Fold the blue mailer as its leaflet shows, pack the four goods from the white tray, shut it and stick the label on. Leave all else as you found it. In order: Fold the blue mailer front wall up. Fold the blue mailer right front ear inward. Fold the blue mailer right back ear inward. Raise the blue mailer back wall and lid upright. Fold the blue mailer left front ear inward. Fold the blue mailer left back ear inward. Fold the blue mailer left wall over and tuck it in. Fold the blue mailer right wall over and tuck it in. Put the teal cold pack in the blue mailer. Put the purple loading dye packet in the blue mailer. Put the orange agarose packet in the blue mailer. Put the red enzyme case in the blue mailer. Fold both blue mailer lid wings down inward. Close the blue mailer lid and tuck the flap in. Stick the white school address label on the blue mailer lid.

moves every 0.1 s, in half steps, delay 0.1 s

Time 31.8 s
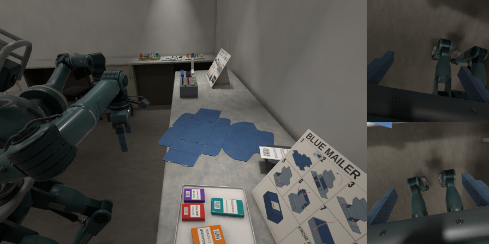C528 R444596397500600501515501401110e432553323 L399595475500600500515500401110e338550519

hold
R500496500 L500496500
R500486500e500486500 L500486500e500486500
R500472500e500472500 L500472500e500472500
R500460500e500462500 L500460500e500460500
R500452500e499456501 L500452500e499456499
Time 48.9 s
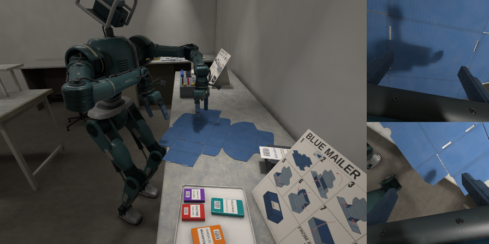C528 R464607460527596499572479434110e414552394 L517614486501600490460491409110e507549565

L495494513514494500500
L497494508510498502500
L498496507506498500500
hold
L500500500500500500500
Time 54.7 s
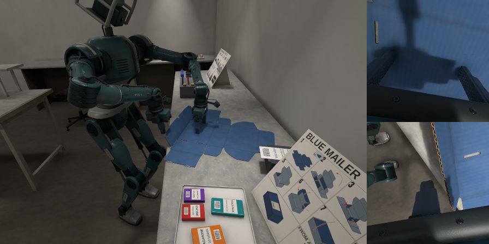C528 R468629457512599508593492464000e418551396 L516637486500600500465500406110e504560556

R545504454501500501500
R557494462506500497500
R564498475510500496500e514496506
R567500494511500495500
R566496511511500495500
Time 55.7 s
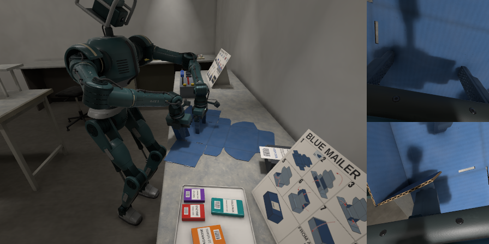C528 R493630458516596523593493463000e428555402 L516637486500600500465500406110e504560556

R483508555510502496500e504506504
R497504506503506500500
R516498459496510507500
R515500447496520510500
R504504460498530510500
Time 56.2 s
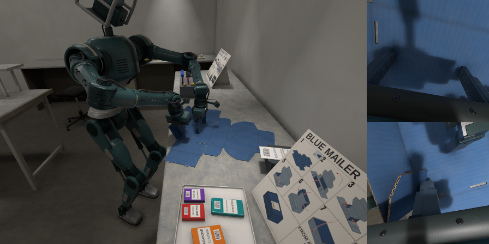C528 R493630462518595526591494459000e429555402 L516637486501600500465500406110e504560556

R498506469500534511500
R496506470500534511500
R498504472500534508500
R501500472500536508500
R505498476497534508500e501488499
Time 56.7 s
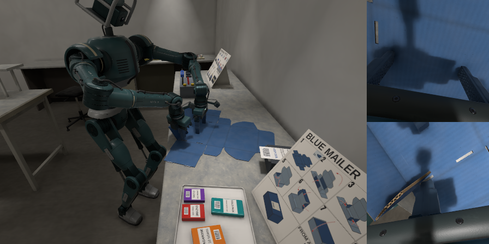C528 R493631453516597520575501433000e426554401 L516637486500600500465500406110e504560556

R508496476496534507500
R508494476496534507500
R506494475497534506500
R513496473496536504500
R519498468497536503500
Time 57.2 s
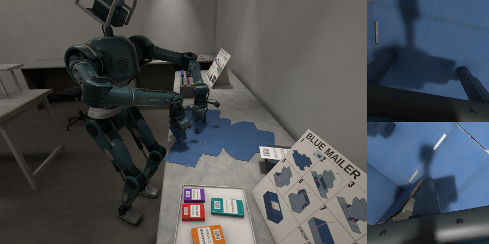C528 R494629447515598512549503413000e426552400 L516637486500600500465500406110e504560556

R528498465499534501500
R535498461499534501500
R538498461499534501500
R538500458500536500500e514496509
R538500458500536500500e515496510
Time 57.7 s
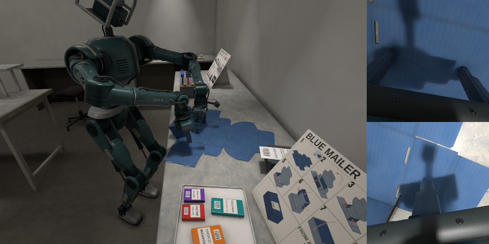C528 R501628438516599505518502402000e428552402 L516637486500600500465500406110e504560556

R539498460497534500500e517496512
R538500461497534500500
R538500458500536500500
R538500458500536500500
R536504460499534501500
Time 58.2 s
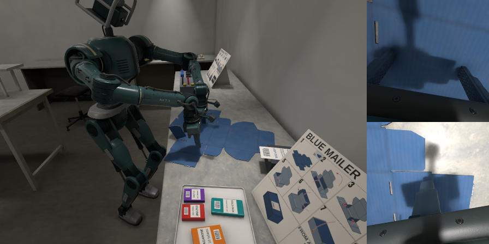C528 R511627425517599498481501402000e434552406 L516637486500600500465500406110e504560556

R533528471497526500500
R526552484499516499500
R516548493
R507530499500502500500
R503520500
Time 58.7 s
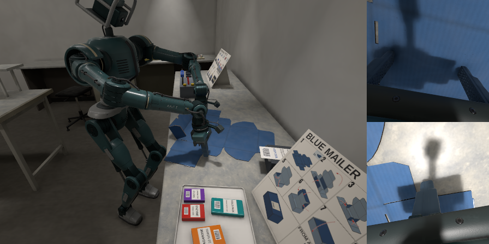C528 R518635420516598494465500406000e439557411 L516637486500600500465500406110e504560556

R501518501
hold
hold
R507506504500498500500
R513504507
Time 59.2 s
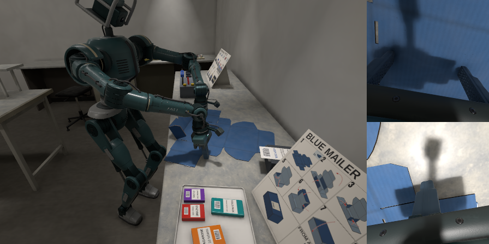C528 R518637420516598494464500407000e439559411 L516637486501600500465500406110e504560556

R518504510500496500500
R517502512
R512502513e510494510
R508500511
R508492509
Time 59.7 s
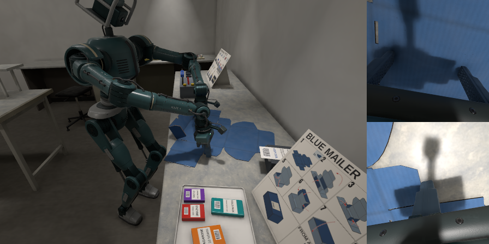C528 R521637423516598494466500406000e442559414 L516637486500600500465500406110e504560556

R507482507
R507476510
R508472514
R512464524
R516456537
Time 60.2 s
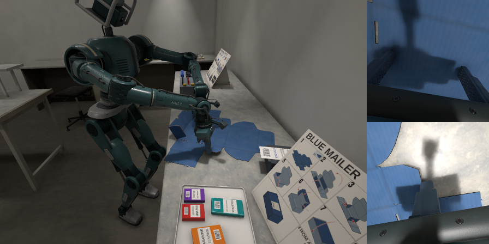C528 R521631424516598493466499406000e442556414 L516637486500600500465500406110e504560556

R523464553506498497500
R524482563511498497500
R524500566520498495500
R521508554526500492500e500512503
R517506541530502488500
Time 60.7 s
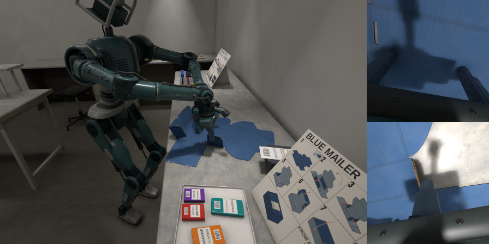C528 R527624439520598505467511406000e445554417 L516637486500600500465500406109e504560556

R518512539533500488500
R516520537534500489500
R515528536531500489500
R513540534523500492500
R513546531514500495500
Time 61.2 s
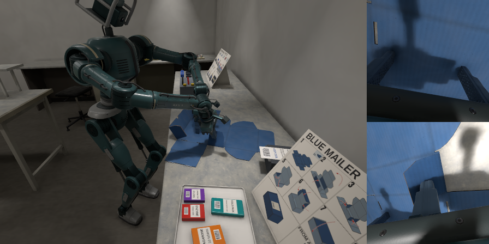C528 R530629448529591529469538413000e443561416 L516637486500600500465500406109e504560556

R511532520
R504510504
R496484487494500503500
R488468473489500505500
R487466466481500507500
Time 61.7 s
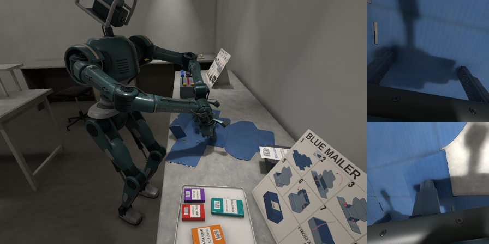C528 R530631450530590531469539413000e443565418 L516637486500600500465500406109e504560556

R489474466477500508500e506456492 L497518503
R492480469476500509500e507462499 L498482504501500501500
R492482472477498508540e507474502 L498444507501498501460
R488474479486484503540e497476491 L501426510499498499460
R483460485496470498540 L497440517499500499460
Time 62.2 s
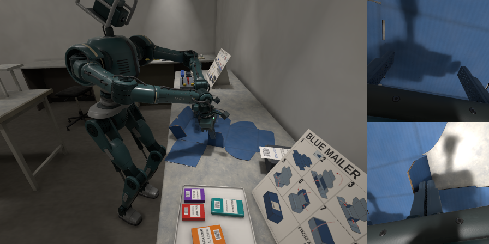C528 R527624441523596512469519407007e443556415 L516630487500600500466500406105e505557558

R482456487500464497540 L497454520500500500460
R485458490500464494540 L497458520501500501460
R483462497502464493540 L495462521500500500460
R480470505503464492540 L495466527500500500460
R480480514503464492540 L492472535497500500460
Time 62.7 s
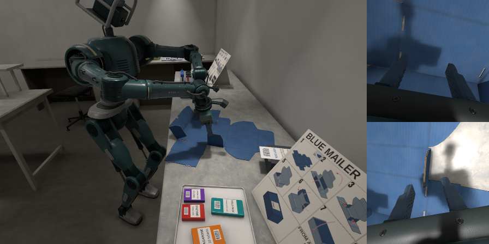C528 R522613439523595520502520402052e439551410 L515618492500600500466500406060e507550565

R480488522504464490534 L491478539497500500460e502480551
R478490526503464489500 L489482541497500500460
R478490524503466489500 L489480541497500500463
R477490525506466489500 L489480541497500500500
R477490525506466489500 L491480542497500500500
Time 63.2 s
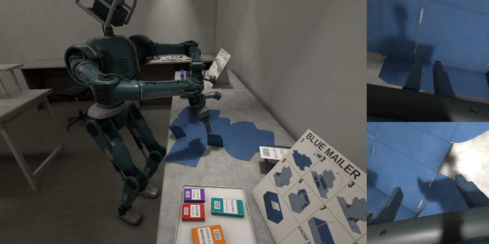C528 R517609445523592531536521409090e433552405 L512611503501600496466497406015e507546578

R477490525503464489500 L491482542497500500500
R478490524503466489500 L489484541497500500500
R482496528505466487500 L484492538497500500500
R485502531505466487500e494506497 L475502535497500500500
R491510534503466486500 L470508535497500500500
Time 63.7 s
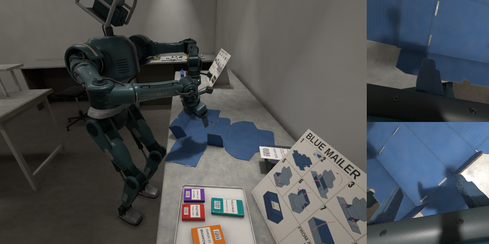C528 R511607452522588542566519427090e429554402 L509607514502600493466494406000e505544591

R496516537500468483500 L470510535497500500500
R498522541500468483500 L468510533496500498500
R499524540502468482500 L468512533e486498538
R499522537502468482500 L470512535497500500500
R498524538502468484500 L468510533496500501500
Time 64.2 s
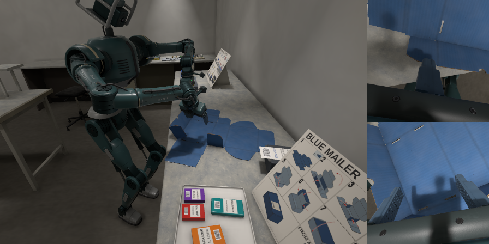C528 R510612463521584550587507451090e430559404 L500610523503599490466492406000e502545602

R502538542502476487500e515520519 L470512532
R509558547500486492500 L474516528497500500500
R514576550500492497500 L484530515
R516584548 L491544503
R511566531 L496548496
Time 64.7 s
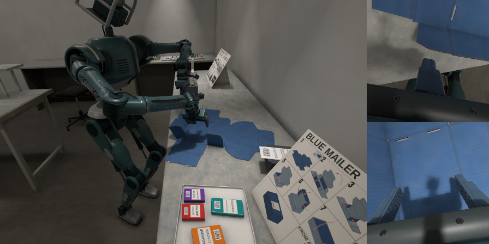C528 R512627475519582554594501467090e435567410 L494616530503599487466489406000e498547610

R504544510 L494548494
R500532500 L493546496
R499530499 L494544497
R499518499 L499528499
R499520499 L501510499
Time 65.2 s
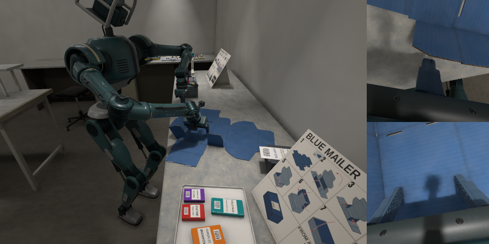C528 R513636478519581555594500467090e437574416 L492628529503599488466489407000e498554608

hold
hold
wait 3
L504502499
hold
hold
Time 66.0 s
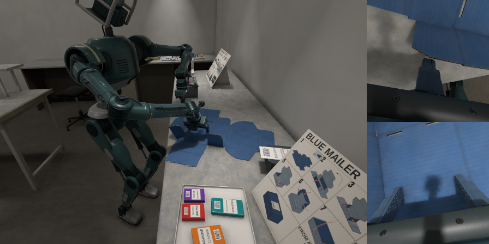C528 R513636478519581555594500467090e437574416 L492628529503599488466489406000e499554607

hold
L516526490500498500500
L533546482
L550532488500498500500
L562502499499498501500
L568492493493500501500e501486501
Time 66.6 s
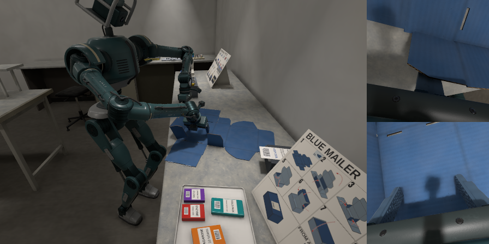C528 R513636478520581555594500467090e437574416 L500634526503599488468489406000e499556605

L563496479489500503500
L555496462489500503500
L544494450490500504500
L527492438489500505500
L507492432487500504500
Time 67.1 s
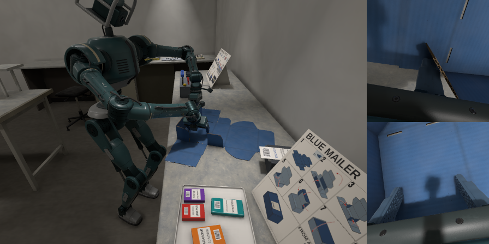C528 R513636478520581555594500466090e437574416 L513633519500598480468481407000e501556601

L486496433487500504500
L469500438487500504500e508508470
L456506454487500504500
L454510472490500504500
L498506507500500500500
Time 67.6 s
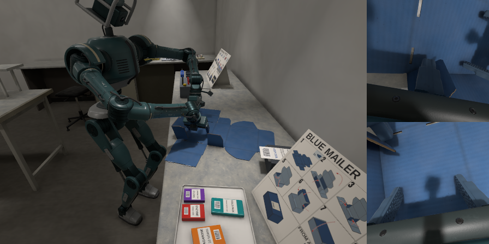C528 R513636478520581555594500466090e437574416 L508631503496595469469469410000e504559592

L551498539511500495500
L572496561519498491500
L569494567523498489500
L577492554521498488500e504472502
L590490536517500486500
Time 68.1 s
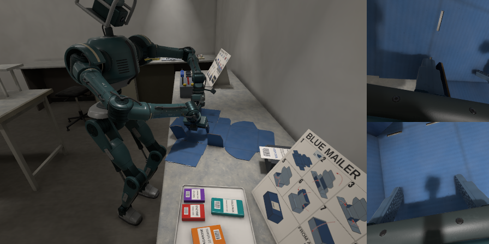C528 R513636478520581555594500466090e437574416 L517631513502598478468480407000e503557595

L597492521513500488500
L601494516512500489500
L606494515510498490500
L600500515510498490500
L576526507507500493500
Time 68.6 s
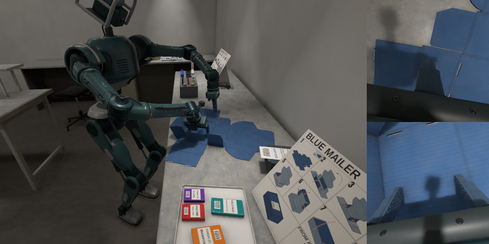C528 R513636478520581555594500466090e437574416 L543629520512599491467495406000e505553589

L551550498503500494500
L526546495502500496500
L509530495e500508486
L501522499
L501518499
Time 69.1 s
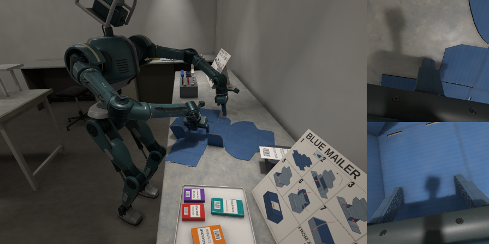C528 R513636478520581555594500466090e437574416 L555637520516598494467500405000e506558581

L500512500
hold
hold
L499508487
L498504477
L496502473
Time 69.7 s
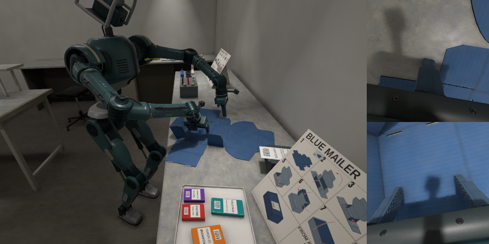C528 R513636478520581555594500466090e437574416 L555638520517598495468500405000e506558580

L496500479
L497492489
L497482489
L496476487
L495474483
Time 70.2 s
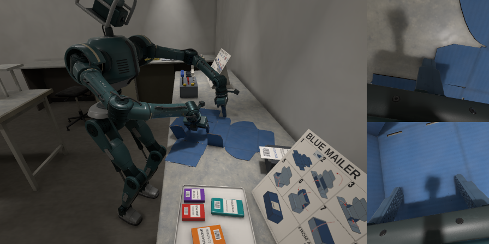C528 R513636478520581555594500466090e437574415 L554636517517598495468501405000e506558578

L492466474
L488458462
L480466447494502503500e505480476
L476480437491502505500
L475498433483502508500
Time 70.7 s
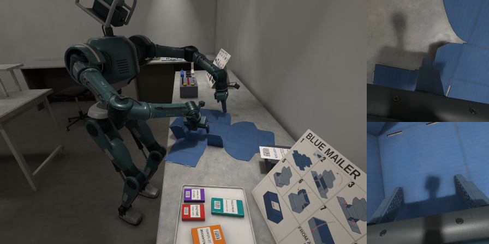C528 R513636477520582554594500466090e437574415 L553626511518598495468501405000e507553576

L477512442474502511500
L485508456469500511500
L487512460467500512500
L488520459467500512500
L488528462469500511500
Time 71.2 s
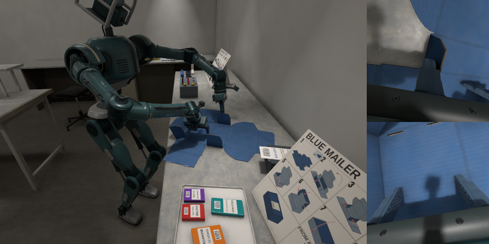C528 R513636477520582554594500466090e437574415 L547626497509596472468476408000e506557575

L489540463477500508500
L491546467486500505500
L495532480
L502508496
L508480514507500499500
